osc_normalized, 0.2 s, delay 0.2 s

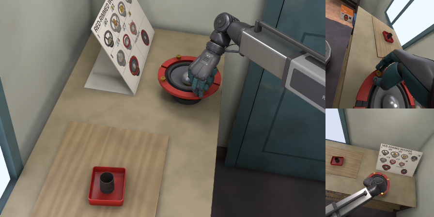R 603 -250 114, 0 -1 -100, 32 95 -1, 23, tips 15 29 122, 23 66 123, 6 66 123, -9 32 78, -18 32 70. Base. Camera 383 818 1059, 23 -68 -70, -92 -37 7

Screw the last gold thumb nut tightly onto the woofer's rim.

[0.008, -0.002, -0.001, 0.000, -0.009, 0.206, 0.51, 0.000, 0.000, 0.000, 0.000, 0.000, 0.000, 0.000, 0.000, 0.000, 0.000, 0.000, 0.000, 0.000, 0.000, 0.000, 0.000, 0.000, 0.000]
